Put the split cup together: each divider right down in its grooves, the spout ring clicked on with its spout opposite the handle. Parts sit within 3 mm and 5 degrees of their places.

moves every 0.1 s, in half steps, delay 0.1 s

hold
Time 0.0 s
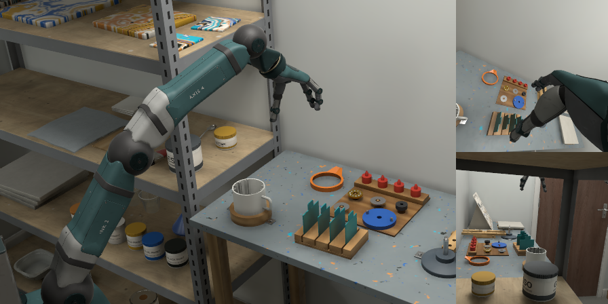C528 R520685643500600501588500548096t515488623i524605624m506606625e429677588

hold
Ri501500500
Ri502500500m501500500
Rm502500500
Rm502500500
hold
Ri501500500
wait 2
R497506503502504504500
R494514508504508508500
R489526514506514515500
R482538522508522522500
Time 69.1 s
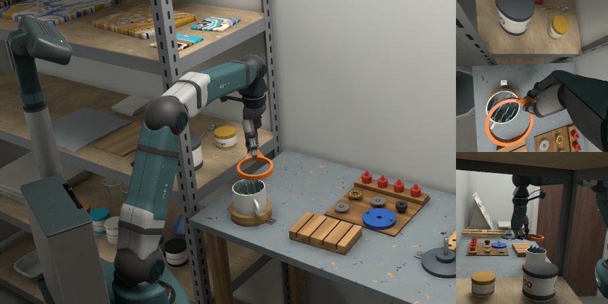C528 R489733683510580441487560579000t515539624i523554625m506554625e442670615

R468500495499478502500
R484500497499490502500
hold
R500500500
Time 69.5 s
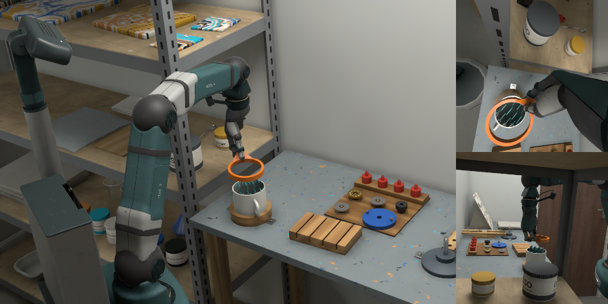C528 R483733682518580443476560576000t515539624i523554625m506554625e440668613

hold
hold
hold
R501514498500496500500
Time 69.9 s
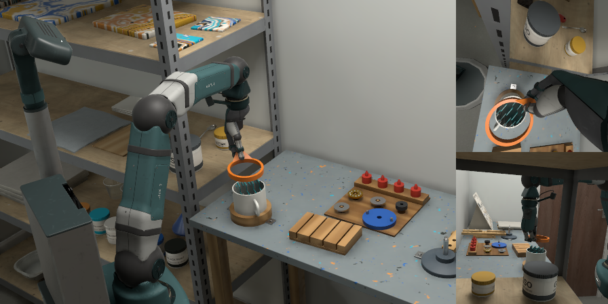C528 R483733682518580442476560576000t515539624i523554625m506554625e440668614

R501528498500494500500
R500540497500490500500
R500546497500490500500
R500538497500492500500
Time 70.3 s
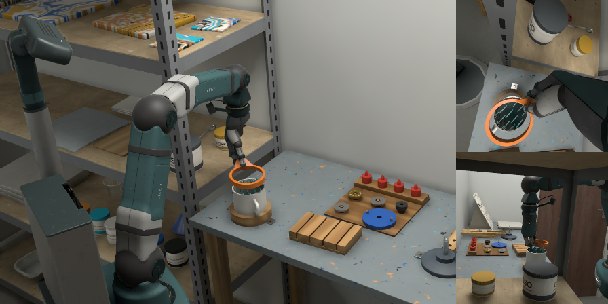C528 R483741681522580444471560574000t515539624i523554625m506554625e440669614

R500526500
R499518502
R499514504
R498512506
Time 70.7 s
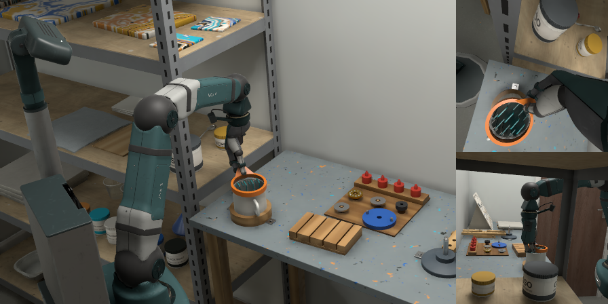C528 R483746681522580444470560574000t515539624i523554625m506554625e440669615

R498512506
R499514502
R501516498
Rt500514495m500491495
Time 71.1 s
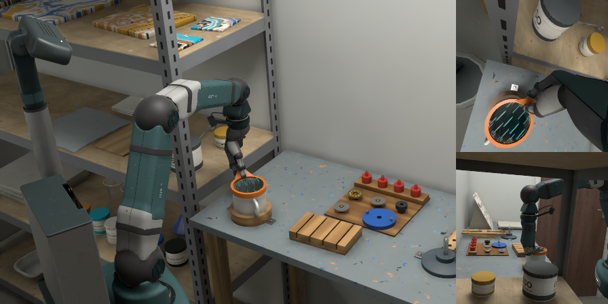C528 R483748682522580444470560574000t515540624i523554625m506553625e441669616

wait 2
R500502500t500510497i499495498m499494497
Rt500503499i500498499m499498499
R500500500t500499500i500501500m500501500
R499500502t500497500i500503500m500503500
R496500507501498498500t500495500i500505500m500505500
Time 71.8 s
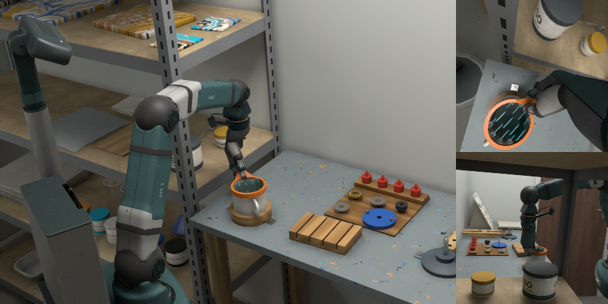C528 R483749682522580444470560574001t515538625i523555625m507554625e441670616

R496498512t500483499i500517500m500519499
R494496513500498500500t500468499i500523501m500525500
R493492515500496500500t500466499i500528501m500527501
R494486513t500478500i500522500m500522500
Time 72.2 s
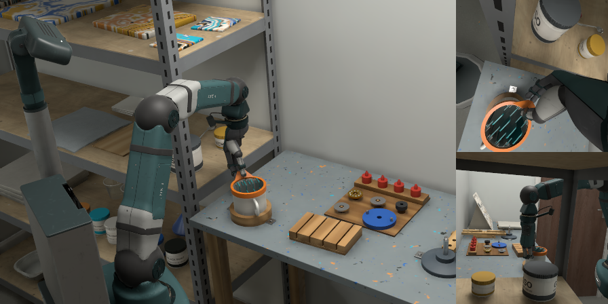C528 R482748685523580445469560573045t515515625i523575626m507576625e441670618

R495480509500498500500t500491500
R499470504500500500500
R501462498501504498500
R503458490507514498500
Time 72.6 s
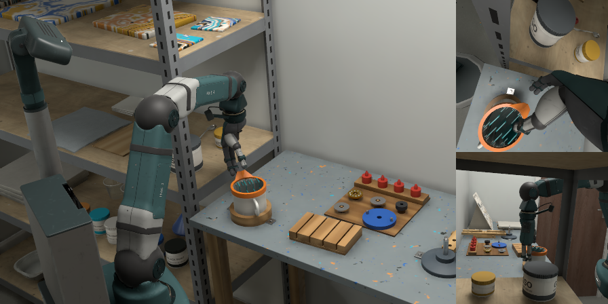C528 R481743687524580445468560573077t515500624i524592626m507593625e440670617

R507460482512524495500
R511474478519534492500
R512486473526544490500
R513492469532552490500
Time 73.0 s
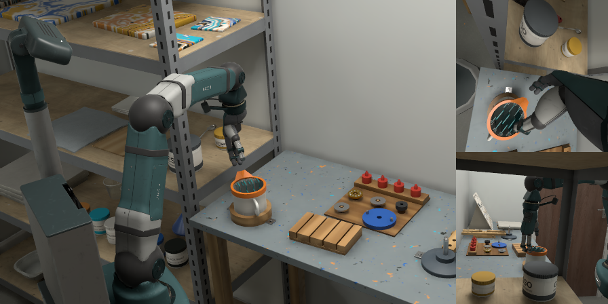C528 R482737683517585450487552584077t515500624i524592626m507593625e436666607

R513492465536556491500
R513494462538558492500
R513496462538556495500
R512498463538552498500
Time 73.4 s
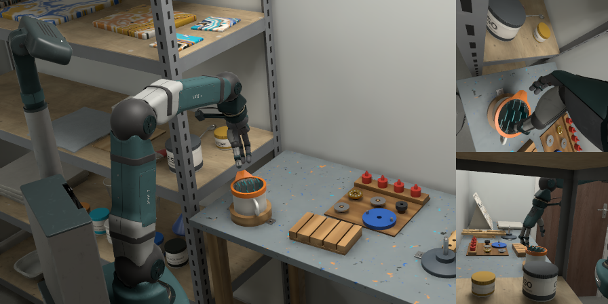C528 R484736677507594466522532592077t515500624i523592626m507593625e430662595

R512500466538548498500
R511506470533540498500
R510512475526530500500
R505520484516520500500
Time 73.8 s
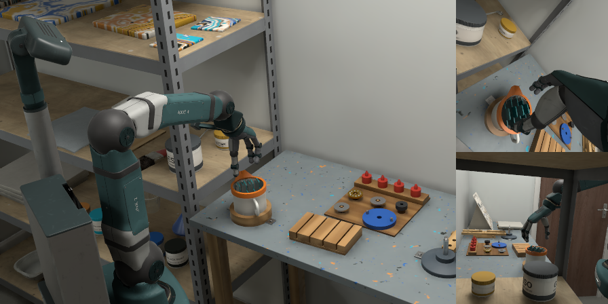C528 R486736671500600494557505582077t515500624i523592626m507593625e420662580

R503524490510510500500
R504516495504504498500
hold
R501500498500500500500
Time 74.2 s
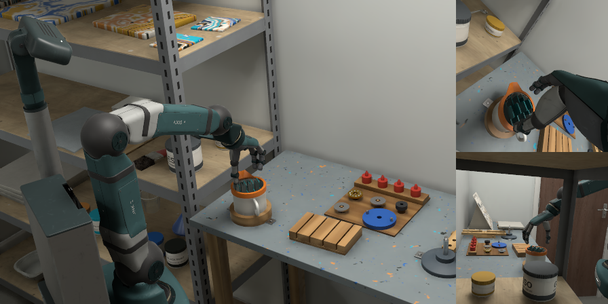C528 R487740669500600500563500578077t515500624i523592626m507593625e419662579

hold
R500502500
R499514502
R499524502
R499526502
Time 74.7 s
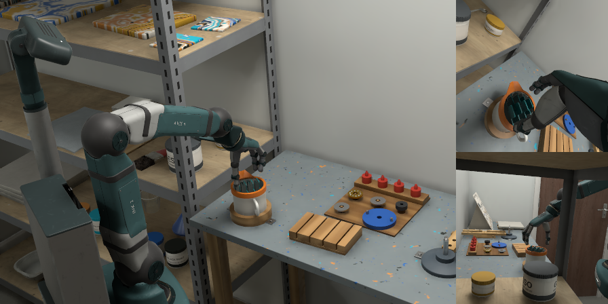C528 R487742670500600500563500578077t515500624i523592626m507593625e419662579

R500522500
R500522500
R500522500
R500520500
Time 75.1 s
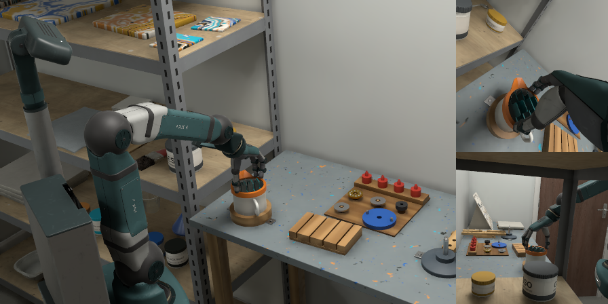C528 R487747670500600500563500578077t515500624i523592626m507593625e420662581

R498524499t500501500
R498524499m499500501
Rt500502500i500501500m499501502
hold
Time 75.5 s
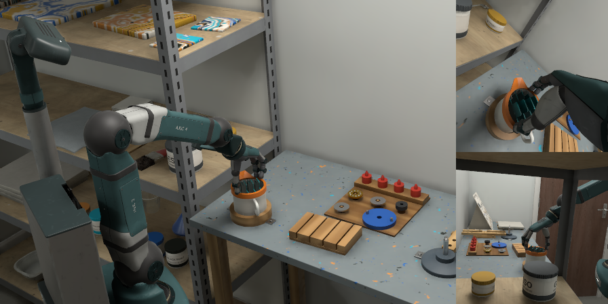C528 R487747670502600502563498578078t515499624i523592626m507592624e420661581

Rt500503501m499501503
R498520499t500497501i501507500m499507503
R498506499t500488499i500512499m499517502
R498492499t500486497i500509499m498520501
R499490502t500487496i500506499m498521499
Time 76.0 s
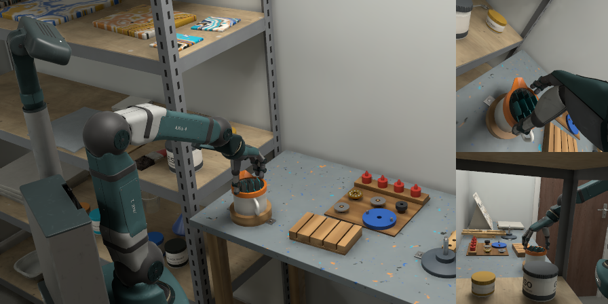C528 R487747669501600501563499578094t515493624i524602625m506601627e420662580

R499488502t500496499m500505499
Rt500501501m501496500
R502500501m501494500
R502510501m501496500
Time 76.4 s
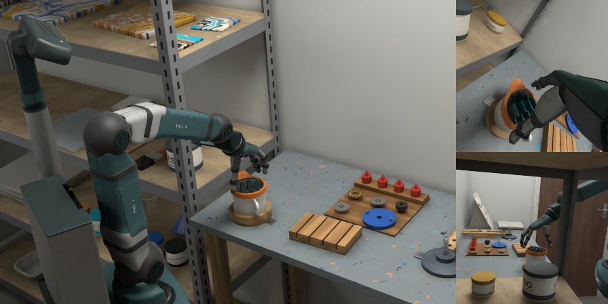C528 R487745669500600500563500578096t515486622i524606624m506609626e420662580

R500518500
R500522500m500499500
R500520500
R500512500
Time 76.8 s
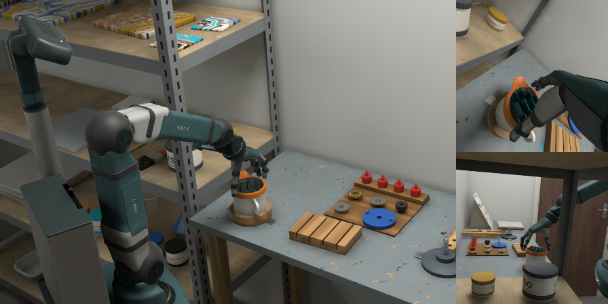C528 R487749670500600500563500578096t515488623i524606624m506607625e421661581

R498504499
hold
hold
Rt500508501i500495501m500495500
hold
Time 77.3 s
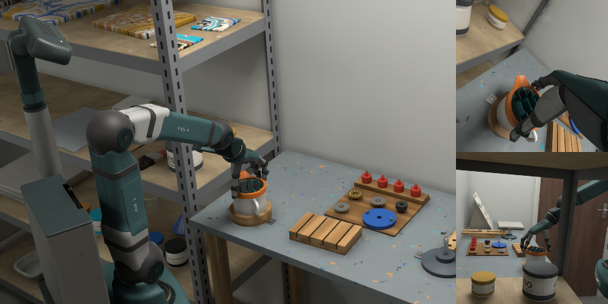C528 R487750670500600500563500578096t515488623i524606624m506607625e421661582

Ri500494501m500495500
Rt500501500i500499500m500495500
Rt500507502i500497501m500498500
Rt500513502i499495501m500497500
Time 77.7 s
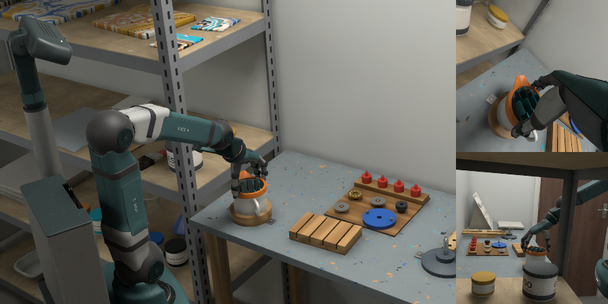C528 R487750670500600500563500578094t515493624i524602625m506601625e421661582

Rt500518503i499492502m500495501
R500496500
R500494500m500494501
R500492500t501515502
R500490500
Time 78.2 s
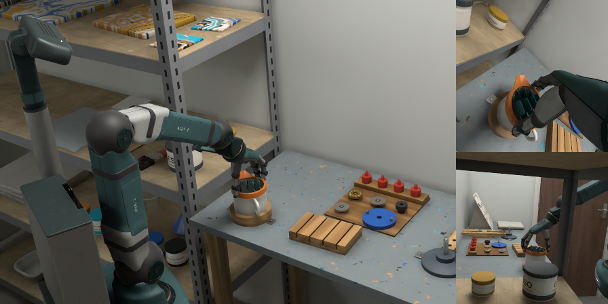C528 R487749669500600500563500578092t515495625i524602625m506601626e421661581

R500492500
hold
R500496500
hold
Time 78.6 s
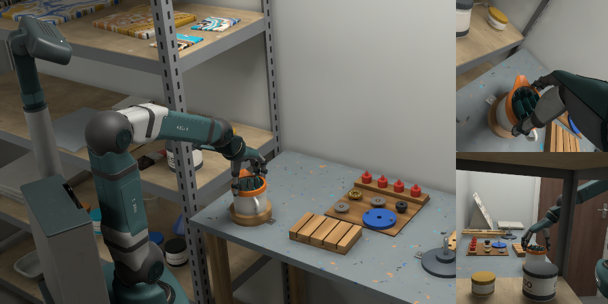C528 R487748669500600500563500578092t515495625i524602625m506601626e420662581

hold
hold
R502504501
R500508500
R500508500
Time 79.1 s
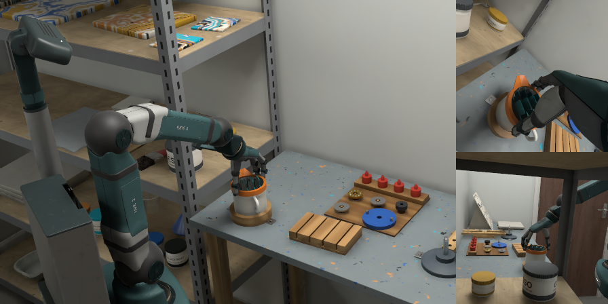C528 R487748669500600500563500578092t515495625i524602625m506601626e421661581

R500506500
hold
hold
hold
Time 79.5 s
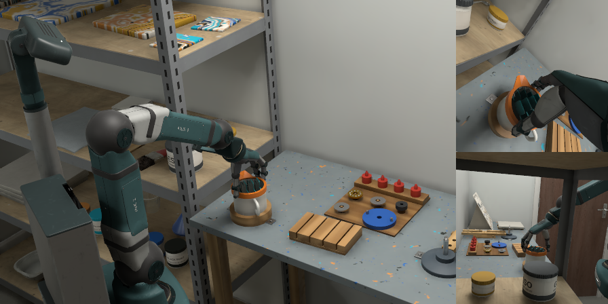C528 R487749669500600500563500578092t515495625i524602625m506601626e421661582

R500502500t500507501i500496501m500497500
R500504500t500499500i500499500m500499500
Rt500498500i500502500m500502500
R500500500t500497499i500504499m500504500
R500496500t500497499
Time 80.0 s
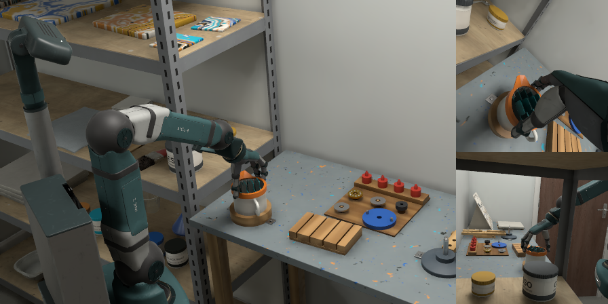C528 R487750669500600500563500578096t515492624i524604625m506602626e421661582

R500490500
R500478500i500502499
R500466500t500498500
R500450500i500503499
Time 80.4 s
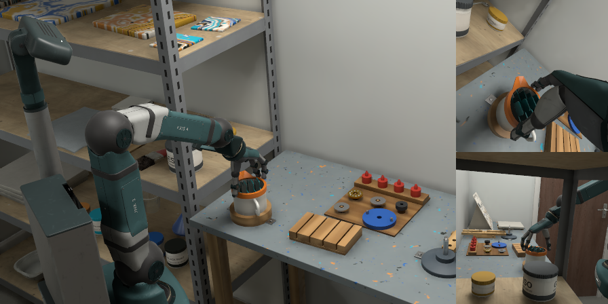C528 R487746669500600500563500578096t515489623i524603625m506605626e420662580

R500436500m500501500
R500428500i500503499
R500428500
R500442500
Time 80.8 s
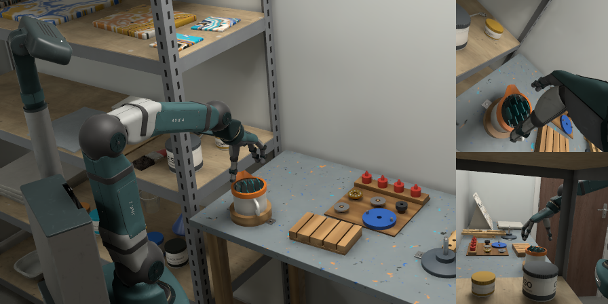C528 R487735669500600500563500578096t515488623i524606624m506606626e418662577

R500460500
R500482500
hold
R500500500
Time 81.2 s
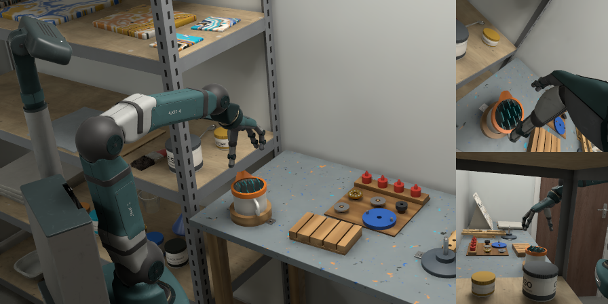C528 R487726669500600500563500578096t515488623i524606624m506606626e417662576

hold
hold
hold
hold
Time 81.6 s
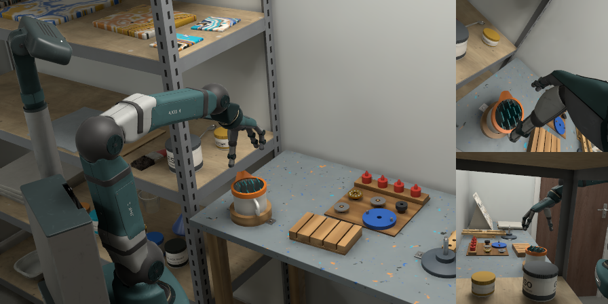C528 R487726669500600500563500578096t515488623i524606624m506606626e417662576

hold
hold
hold
hold
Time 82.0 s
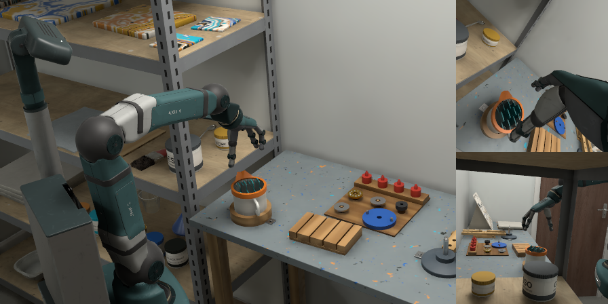C528 R487726669500600500563500578096t515488623i524606624m506606626e417662576

done
